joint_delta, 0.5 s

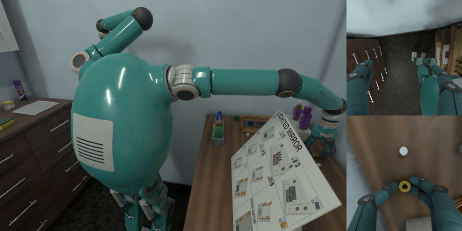R joints 50 92 -84 45 131 -63 -136, 300 -762 19, -1 0 -100, -2 100 0, 22, tips 0 -21 146, 12 18 147, -12 19 147. L joints 154 -9 115 132 -126 -82 7, 283 330 319, 0 0 -100, 0 -100 0, 126, tips 0 75 145, 12 -74 147, -12 -74 147. Torso joints 468. Base. Camera -564 -470 559, 81 38 -45, 42 -91 -3

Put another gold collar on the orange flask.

R500500500500500500500480t500513494i500489496m500489496 B500500500
